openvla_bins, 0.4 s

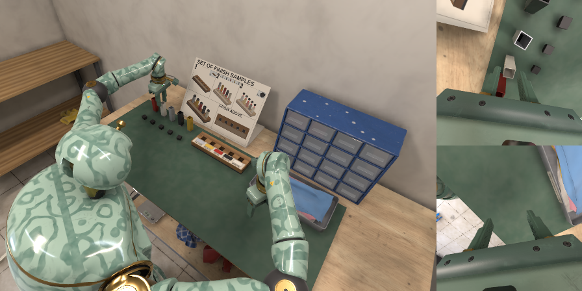R 134 199 821, -5 69 72, 85 -35 40, 66. L -283 -220 1283, -5 69 72, -47 62 -62, 34. Base. Camera 884, 5 -69 -72

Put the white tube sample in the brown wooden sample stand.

128 128 128 128 128 128 154 128 142 144 128 128 128 79 128 128 128
